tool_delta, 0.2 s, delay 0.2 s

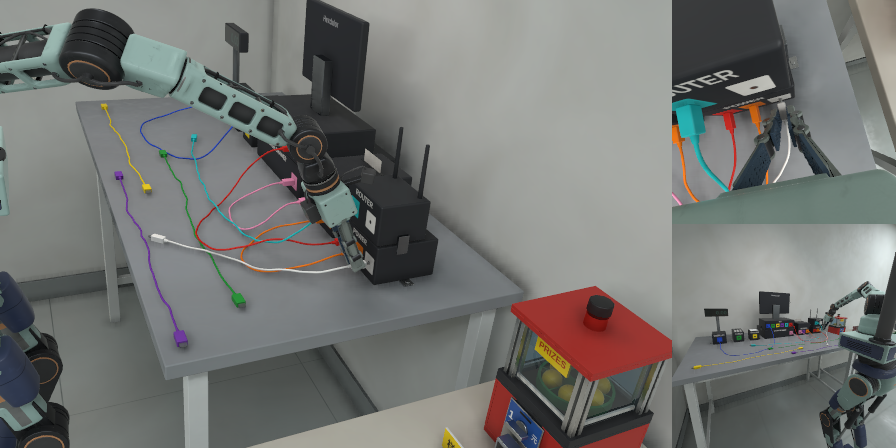R 88 642 1110, 39 91 17, 41 0 -91, 12. Base. Camera 1547, 4 46 89, 100 -8 0

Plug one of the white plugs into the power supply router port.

R509500503500503500488 B500500500
